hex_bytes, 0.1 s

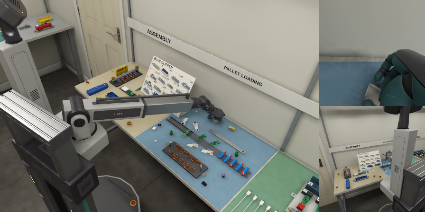R 377 1238 1321, -2 98 17, 100 1 5, 18, tips 17 22 104, 17 74 105, 6 36 87, -8 31 78, -18 32 70. Base. Camera 2065, -1 65 76, 100 1 0

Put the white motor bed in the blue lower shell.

800800800800800800DA580D8267F380D7D87F38017F27E28007F47E37FD7FC7EB800800800
